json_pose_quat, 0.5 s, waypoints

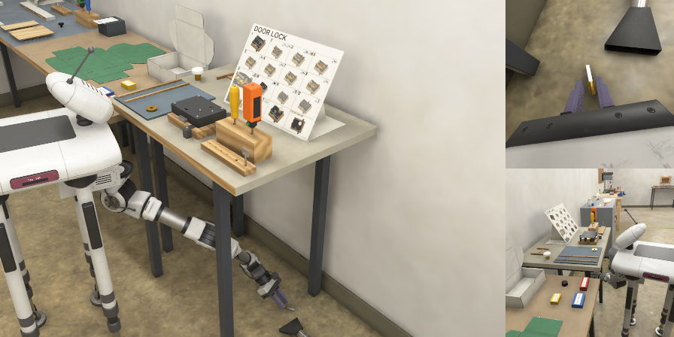R 815 -216 26, 42 -56 -71, -80 -60 0, 24. Base. Camera -15 -1681 1691, 37 78 -51, 90 -43 0
{"arm": {"position": [0.815, -0.216, 0.026], "rotation": [0.169, 0.828, -0.412, 0.340], "gripper": 0.024}, "base": [0.000, 0.000, 0.000]}

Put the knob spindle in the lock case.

{"arm": {"position": [0.815, -0.216, 0.011]}}
